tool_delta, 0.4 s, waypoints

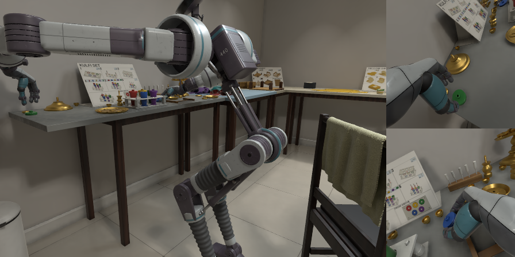R -237 208 1731, -77 56 -31, -38 0 92, 30, tips 22 23 153, 22 91 155, 9 56 79. L -825 152 1206, 0 100 2, 8 2 -100, 60, tips 21 -18 153, 34 -98 155, 9 -98 155. Base. Camera 1047, 0 24 97, 100 0 0

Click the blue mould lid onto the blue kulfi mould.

R500500500500500500503t499498500i500502500m500500500 L500500500t500500500i500500500m500500500 B500500500
